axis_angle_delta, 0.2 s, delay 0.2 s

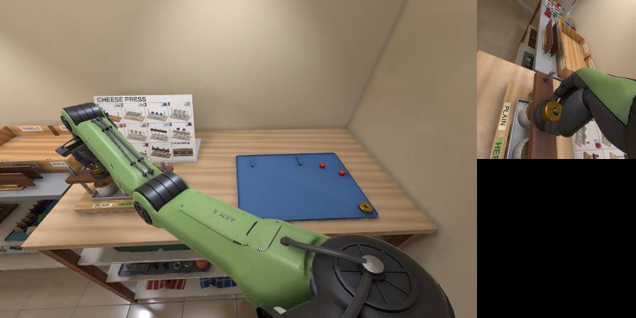R 738 52 1025, 5 -8 -100, 86 52 0, 36, tips 15 22 124, 24 72 126, 6 72 125, -11 43 56. Base. Head -38 41. Camera 116 -51 1431, 59 -46 -66, -61 -79 0

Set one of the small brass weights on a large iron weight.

position: 0.0 0.0 -0.1; rotation: -0.16 0.99 0.02 0.1; gripper: 4.8; thumb: 0.0 -0.7 0.0; index: 0.0 0.8 0.0; middle: 0.0 0.8 0.0; ring: 0.0 -0.1 0.2
base: 0.0 0.0 0.0
head: 0.1 0.1
